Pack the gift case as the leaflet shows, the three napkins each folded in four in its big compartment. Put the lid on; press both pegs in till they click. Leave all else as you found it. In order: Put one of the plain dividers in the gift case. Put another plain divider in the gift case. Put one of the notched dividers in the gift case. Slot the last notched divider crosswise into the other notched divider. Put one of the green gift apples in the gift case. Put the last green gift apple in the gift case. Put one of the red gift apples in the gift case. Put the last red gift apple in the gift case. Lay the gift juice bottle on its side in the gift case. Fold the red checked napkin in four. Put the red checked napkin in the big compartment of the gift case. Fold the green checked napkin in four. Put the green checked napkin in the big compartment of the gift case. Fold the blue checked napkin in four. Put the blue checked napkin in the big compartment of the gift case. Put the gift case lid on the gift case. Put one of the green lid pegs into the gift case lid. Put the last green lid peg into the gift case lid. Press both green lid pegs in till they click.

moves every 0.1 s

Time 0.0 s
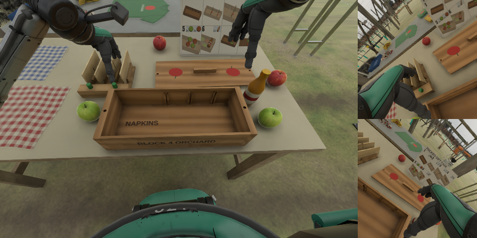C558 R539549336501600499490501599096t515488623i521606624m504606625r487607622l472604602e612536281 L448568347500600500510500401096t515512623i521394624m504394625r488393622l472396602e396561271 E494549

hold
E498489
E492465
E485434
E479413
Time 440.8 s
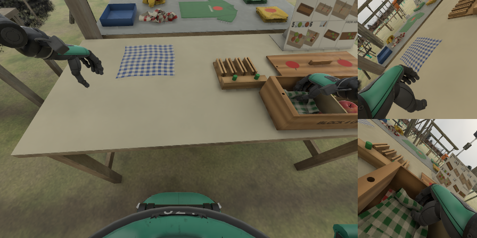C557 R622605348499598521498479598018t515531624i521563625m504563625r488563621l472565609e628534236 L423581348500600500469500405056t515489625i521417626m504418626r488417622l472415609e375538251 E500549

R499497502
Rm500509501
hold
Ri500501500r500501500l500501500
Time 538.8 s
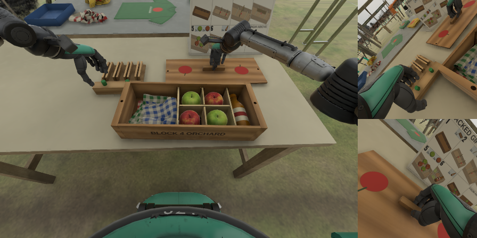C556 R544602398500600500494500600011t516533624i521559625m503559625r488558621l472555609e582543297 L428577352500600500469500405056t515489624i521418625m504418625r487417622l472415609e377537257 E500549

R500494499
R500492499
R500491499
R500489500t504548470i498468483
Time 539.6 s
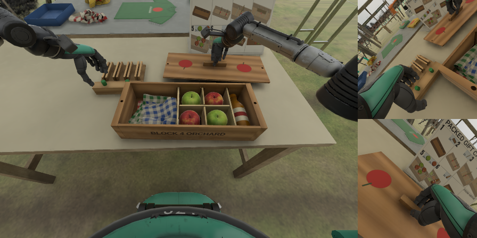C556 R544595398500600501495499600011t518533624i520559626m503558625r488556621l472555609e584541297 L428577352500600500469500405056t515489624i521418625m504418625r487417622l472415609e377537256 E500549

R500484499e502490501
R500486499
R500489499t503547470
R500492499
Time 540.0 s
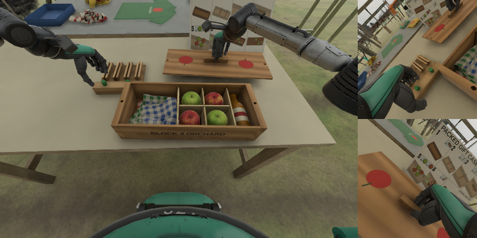C556 R544590398500600501495499600011t518533624i520559626m503558625r488556621l472555609e584538297 L428577352500600500469500405056t515489624i521418625m504418625r487417622l472415609e377537257 E500549

hold
hold
Rt502547471i499467482
hold
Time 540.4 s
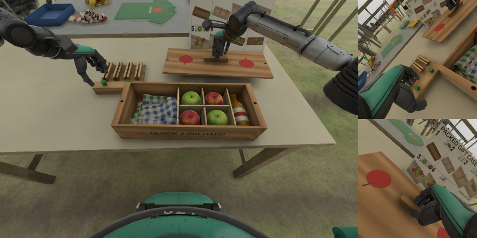C556 R544590397500600501495499600011t518533624i520560626m503558625r488556621l472555609e584538297 L428577352500600500469500405056t515489624i521418625m504418625r487417622l472415609e377537256 E500549

hold
hold
hold
R499497499
hold
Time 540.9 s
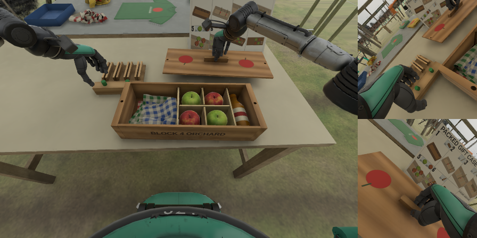C556 R544590397500600501495499600011t517533624i520559626m503558625r488556621l472555609e584538297 L428577352500600500469500405056t515489624i521418625m504418625r487417622l472415609e377537256 E500549

hold
Rt501547471
hold
hold
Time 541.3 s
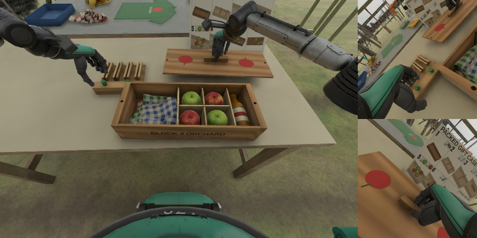C556 R544590397500600501495499600011t517533624i520559626m503558625r488557621l472555609e584538297 L428577352500600500469500405056t515489624i521418625m504418625r487417622l472415609e377537257 E500549

R500496499
R499493499
R499487498
R499483497
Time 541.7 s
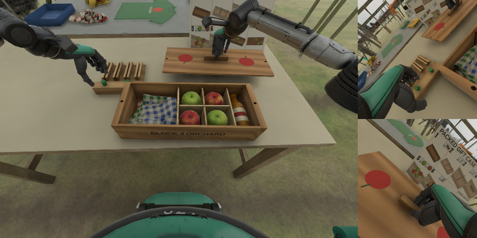C556 R543587397500600501495499600011t517533624i520559626m503558625r488557621l472555609e585537297 L428577352500600500469500405056t515489624i521418625m504418625r487417622l472415609e377537256 E500549

R499479496499500499500
R498477496
R496477494t500547472
R495478491500499500500
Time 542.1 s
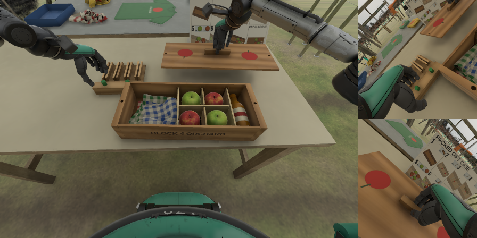C556 R542579395501600500495500600011t516533624i520559626m503558625r488557621l472555609e585534297 L428577352500600500469500405056t515489624i521418625m504418625r487417622l472415609e377537257 E500549

R493480486
R492483481500499500500
R489486476
R488488474500499500500e514494493
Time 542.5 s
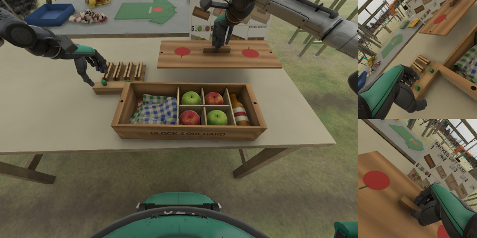C556 R539573388500600500493500600011t516533624i520559626m503558625r488557621l472555609e590532295 L428577352500600500469500405056t515489624i521418625m504418625r487417622l472415609e377537257 E500549

R486490472e513494493
R485491471e511495494
R484493469499499500500e510498494
R484495468e509499494
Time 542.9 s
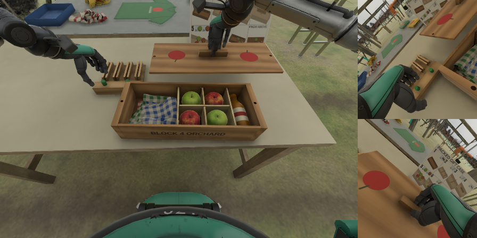C556 R533570376501600500492500600011t515533624i520559626m503558625r488557621l472555609e595530292 L428577352500600500469500405056t515489624i521418625m504418625r487417622l472415609e377537257 E500549

R483497467e509499494
R483498466500499500500e507499495
R482499466e506500496
R482498466e504499497
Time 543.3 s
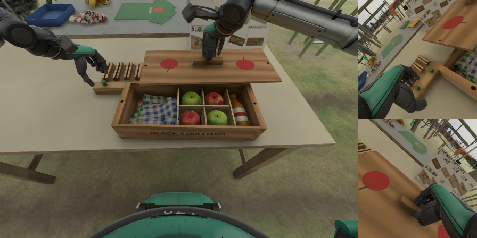C556 R526570363500600501491499600011t515533624i520559626m503558625r488558621l472555609e598531290 L428577352500600500469500405056t515489624i521418625m504418625r487417622l472415609e377538257 E500549

R482499465499499500500e503499498
R482498466
R483498467499499500500
R484499469
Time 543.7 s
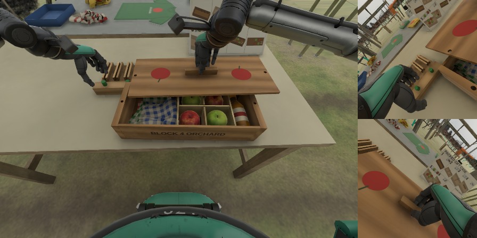C556 R519570349500600500490500600011t515533624i520559626m503558625r488558621l472555609e599531290 L428577352500600500469500405056t515489624i521418625m504418625r487417622l472415609e377538257 E500549

R486500472
R487501475500499500500
R489501479
R490501480
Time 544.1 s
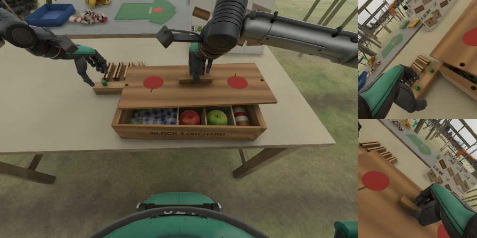C556 R514571340500600500489500599011t515532624i520559626m503558625r487558621l472555609e598531290 L428577352500600500469500405056t515489624i521418625m504418625r487417622l472415609e377538257 E500549

R491501481e496498503
R490501481e496498503
R491502483499499500500e496499503
R492502484e497501502
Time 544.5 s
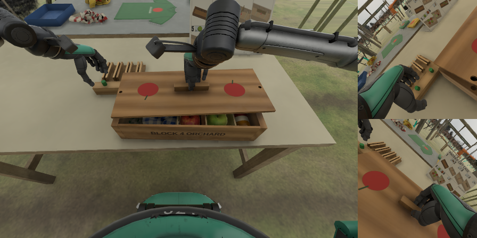C556 R510573333500600500489500599011t515533624i520559626m503558625r488558621l472555609e597531291 L428577352500600500469500405056t515489624i521418625m504418625r487417622l472415609e377537257 E500549

R494504487e497502502
R495503491e497501502
R497504494
R498503496
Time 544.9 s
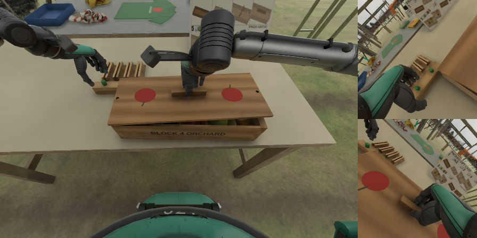C556 R508574329500600499489501599011t515532624i520559626m503558625r487558621l472555609e596532292 L428577352500600500469500405056t515489624i521418625m504418625r487417622l472415609e377537257 E500549

R499502497
R499501498
hold
hold
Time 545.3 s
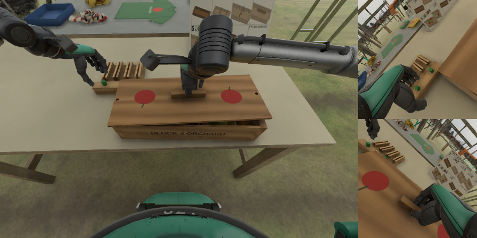C556 R508575329500600499489501599011t515532624i520559626m503558625r487558621l472555609e595532292 L428577352500600500469500405056t515489624i521418625m504418625r487417622l472415609e377537257 E500549

Rt500547472i498467481
hold
hold
Rt501547472i497469482
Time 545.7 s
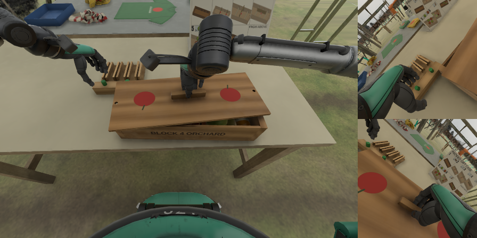C556 R508575329500600499489501599011t513532624i522557625m503559625r487559622l472555609e595532292 L428577352500600500469500405056t515489624i521418625m504418625r487417622l472415609e377537257 E500549

hold
R500499499501501500500
Rt503548472i497471484
R500499499500502500500
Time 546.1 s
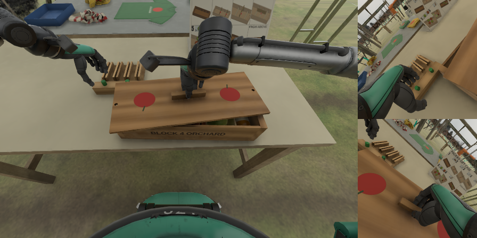C556 R508576329500600500490500599011t513532624i522557625m503559625r487559622l472555609e595533292 L428577352500600500469500405056t515489624i521418625m504418625r487417622l472415609e377537257 E500549

R500499500
R500499500500502500500
R500500499
R500500499501502500500t504548472i497470483
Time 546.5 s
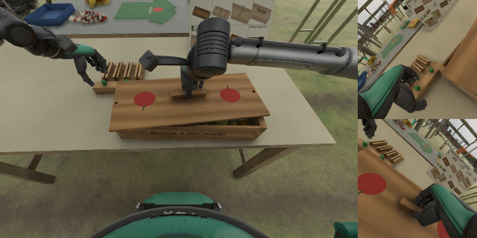C556 R508576329500600500492500600011t513532624i521557625m503559625r487559622l472555609e595533292 L428577352500600500469500405056t515489624i521418625m504418625r487417622l472415609e377537257 E500549

hold
R500499499500502500500
R500499499
R500500499500501500500
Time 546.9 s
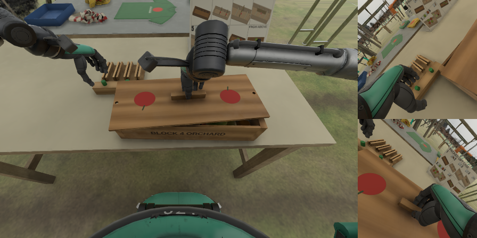C556 R508576329500600500494500600011t513532624i522557625m503559625r487559622l472555609e594533293 L428577352500600500469500405056t515489624i521418625m504418625r487417622l472415609e377537257 E500549

R500500500500501500500t505548472
R500499500500502500500
R500499500
hold
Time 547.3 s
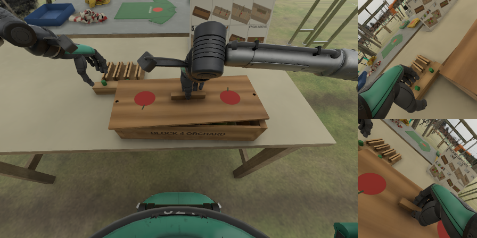C556 R508577329500600500496500600011t513532624i522557625m503559625r487559622l472555609e594533293 L428577352500600500469500405056t515489624i521418625m504418625r487417622l472415609e377537257 E500549

hold
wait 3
Rt506548471r501491496
hold
hold
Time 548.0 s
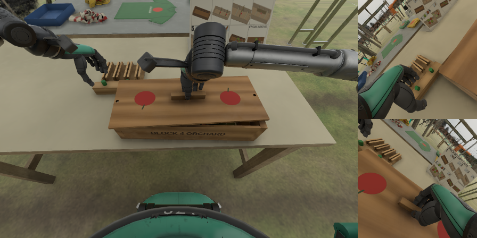C556 R508577329500600500496500600011t514532624i522557625m503558625r487559621l472555609e594533293 L428577352500600500469500405056t515489624i521418625m504418625r487417622l472415609e377537257 E500549

hold
hold
hold
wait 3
Rt507548471i497470483
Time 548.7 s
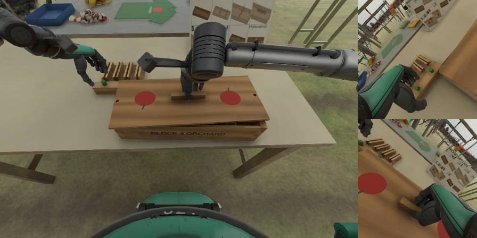C556 R508577329500600500496500600012t514532624i522557625m503558625r487559621l472555609e594533293 L428577352500600500469500405056t515489624i521418625m504418625r487417622l472415609e377537257 E500549

hold
hold
hold
hold
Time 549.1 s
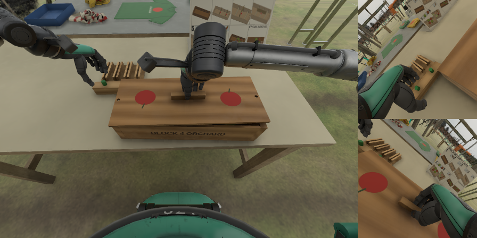C556 R508577329500600500496500600011t515532624i521558625m503558625r488558621l472555609e594533293 L428577352500600500469500405056t515489624i521418625m504418625r487417622l472415609e377537257 E500549

hold
hold
hold
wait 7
R500498499500501500500
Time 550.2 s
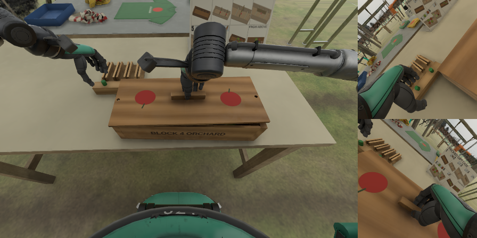C556 R508577329500600500496500600011t515532624i521557625m503558625r488558621l472555609e594533293 L428577352500600500469500405056t515489624i521418625m504418625r487417622l472415609e377537257 E500549

R500498499500502500500
R500498500500503500500
R501498500500503500500
R501498500500503500500
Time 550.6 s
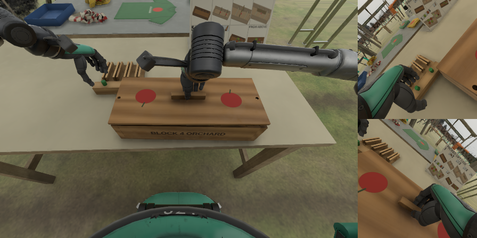C556 R508577329500600500500500600011t515532624i521558625m503558625r488558621l472555609e593533293 L428577352500600500469500405056t515489624i521418625m504418625r487417622l472415609e377537257 E500549

hold
R500499500500501500500r500494497
hold
R500498499
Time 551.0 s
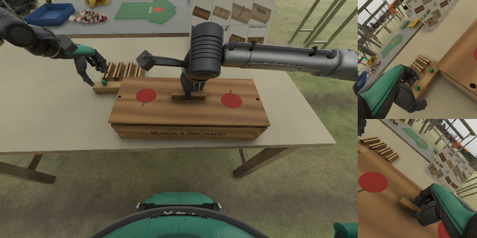C556 R508577329500600500501500600011t515532624i521558625m503558625r487558621l472555609e593534294 L428577352500600500469500405056t515489624i521418625m504418625r487417622l472415609e377537257 E500549

hold
hold
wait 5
R500500500
R500502500
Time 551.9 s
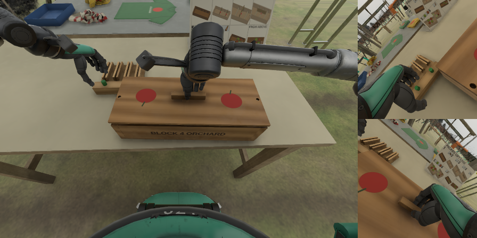C556 R508577329500600500501500600011t515532624i521558625m503558625r487558621l472555609e593534294 L428577352500600500469500405056t515489624i521418625m504418625r487417622l472415609e377537257 E500549

R500504499
R500504499
R500505499
R500504500
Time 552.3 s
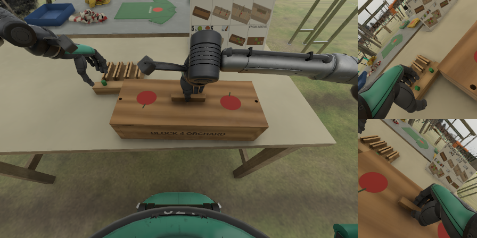C556 R508580329500600500501500600011t515532624i521558625m503558625r487558621l472555609e593535293 L428577352500600500469500405056t515489624i521418625m504418625r487417622l472415609e377537257 E500549

R500503500
R500498500
hold
Rt506548472i498469482r501494498
hold
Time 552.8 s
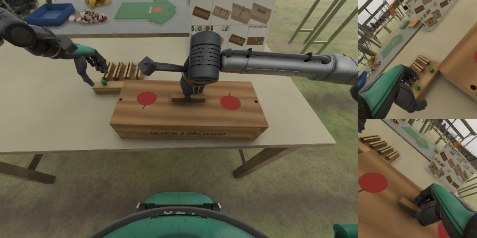C556 R508580329500600500501500600011t515532624i521558625m503558625r487558621l472555609e593535293 L428577352500600500469500405056t515489624i521418625m504418625r487417622l472415609e377537257 E500549

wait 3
R499499499
R499500499
hold
R500501499
R500502500
hold
R500498500
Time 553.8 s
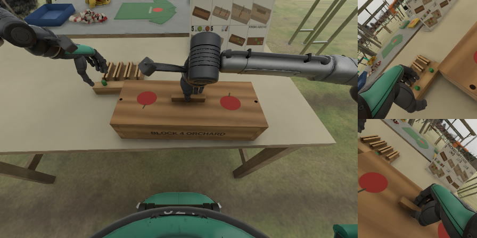C556 R508580329500600500501500600011t515532624i521558625m503558625r487558621l472555609e593535294 L428577352500600500469500405056t515489624i521418625m504418625r487417622l472415609e377537257 E500549

hold
hold
hold
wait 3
Lt500502500i500497501m500499500
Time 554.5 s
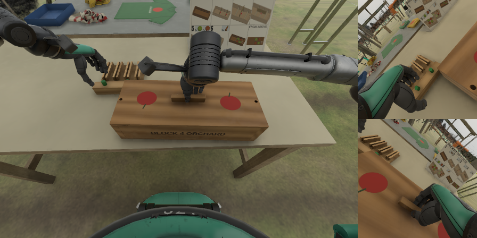C556 R508580329500600500501500600011t515532624i521558625m503558625r487558621l472555609e593535293 L428577352500600500469500405056t515489624i521417625m504418625r487417622l472415609e377537257 E500549

Lt500508501i500491502m500494501r500509497l501503500
Lt500515500i501486501m501486501r501531483l503523498
Lt501519499i502484499m502481500r502539464l507543480
Lt501515498i502487497m502483499r503529453l506540458
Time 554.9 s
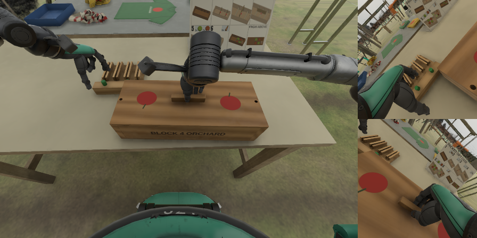C556 R508580329500600500501500600011t515532624i521558625m503558625r487558621l472555609e593535293 L428577352500600500469500405092t515507624i523399626m506400626r489455594l476452597e377537257 E500549

Lr502511464l504518458
Lt500503499l500502474
Ll500500492
Rt506547472m501487493 Lt500499500i500498499m500501500r500500498l500500496
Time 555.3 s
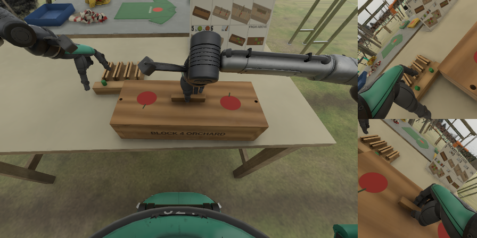C556 R508580329500600500501500600011t515532624i521558625m503558625r487558621l472555609e593535293 L428577352500600500469500405096t515512623i523399626m506394625r490460567l479462561e377537257 E500549

R499499499t504541479i498473486m501489495r501495498 Lt500498501m500503500l500500498
R499500499t503533486i499478489m501491496r501496499 L500500500t500495501m500501500
Rt501516495i499490496m501496498r500498499 L499501502i501498499
Rt500501500i499500500m500500499r499500500 L498501503t500492502m500502501l500500499
Rt500499500i500501500m500501500r500501500l500501500 L497502504t499497500i501498499m500503500
